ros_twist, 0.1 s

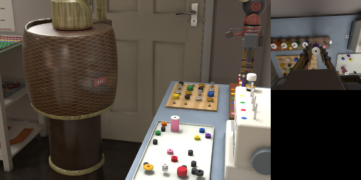R 563 455 162, 0 0 -100, 56 -83 0, 29. Base. Camera 1300 -800 608, -70 63 -34, 67 74 -1

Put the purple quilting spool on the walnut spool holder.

twist: {linear: {x: -0.001, y: 0.000, z: -0.022}, angular: {x: 0.00, y: 0.00, z: 0.00}}
gripper: {position: 0.026}
cmd_vel: {linear: {x: 0.000, y: 0.000}, angular: {z: 0.00}}
